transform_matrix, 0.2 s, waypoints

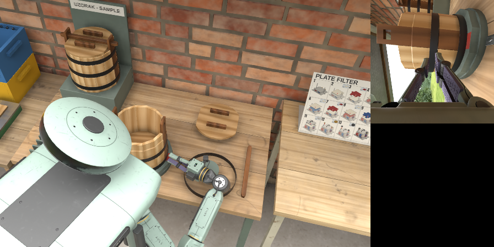R 528 -1 128, 1 100 -5, 9 -5 -99, 13. Base. Camera -245 -530 1423, 56 35 -75, 55 -83 3
matrix: 0.996 0.091 0.009 0.528 -0.004 -0.051 0.999 -0.001 0.091 -0.995 -0.050 0.128; gripper: 0.013
base: 0.000 0.000 0.000

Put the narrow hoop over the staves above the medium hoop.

matrix: 0.934 0.315 -0.170 0.554 0.224 -0.142 0.964 -0.022 0.280 -0.938 -0.203 0.122
